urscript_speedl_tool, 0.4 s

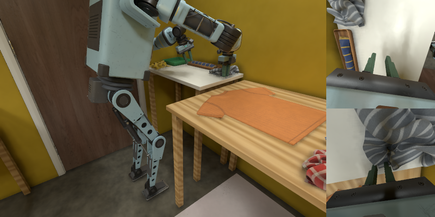R 379 311 1066, 0 100 1, 84 0 54, 20. L 165 235 1199, 32 94 11, -89 34 -30, 28. Base. Camera 1127, -3 44 90, 100 6 0

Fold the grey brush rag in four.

speedl(in_tool([0.000, 0.000, 0.006, 0.02, -0.01, 0.00]), a=5) # right
rq_move(215) # right
speedl(in_tool([0.000, 0.000, 0.000, 0.00, 0.00, 0.00]), a=5) # left
rq_move(191) # left
set_base([0.000, 0.000, 0.000])
